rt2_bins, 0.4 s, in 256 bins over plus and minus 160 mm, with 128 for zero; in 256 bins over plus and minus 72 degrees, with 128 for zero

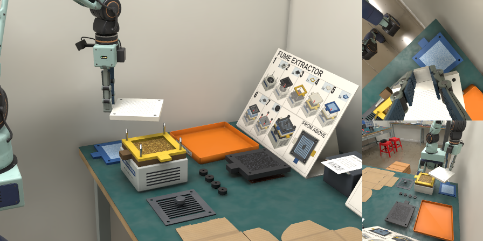R 404 207 187, 0 1 -100, 46 89 1, 31. Base. Camera -48 -1366 806, 37 85 -38, 92 -39 1

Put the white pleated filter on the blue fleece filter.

0 101 152 90 128 127 172 218 128 128 128
